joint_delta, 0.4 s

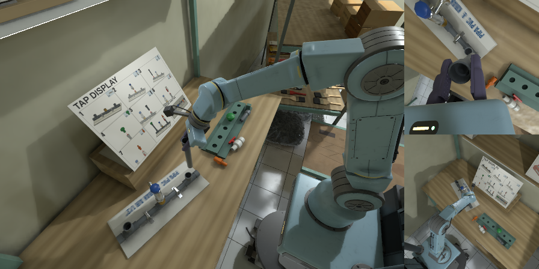R joints -9 17 -2 105 22 39 114, 590 121 245, 42 34 -84, 63 -77 1, 28. Torso joints 508. Camera 337 430 723, 33 -56 -76, -88 -47 -4

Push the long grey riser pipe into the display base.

R493524520514534457484472
